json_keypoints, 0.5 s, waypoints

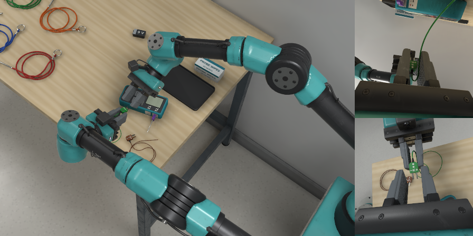R 799 36 144, 11 86 -50, 99 -13 0, 26. L 806 86 111, -13 -95 -28, 99 -13 0, 16. Camera 278 622 1400, 26 -43 -87, -81 -58 5
{"right": {"points": [786.0, -67.3, 204.5, 776.8, 38.7, 144.5, 822.0, 32.7, 144.3]}, "left": {"points": [821.1, 199.7, 144.5, 823.5, 83.3, 110.5, 788.1, 88.0, 110.6]}}

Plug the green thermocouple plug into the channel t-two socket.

{"right": {"points": [759.0, -106.4, 172.9, 790.8, 8.4, 146.1, 831.9, -11.1, 149.8]}, "left": {"points": [807.9, 216.7, 142.4, 808.2, 98.4, 120.1, 789.6, 101.5, 112.4]}}
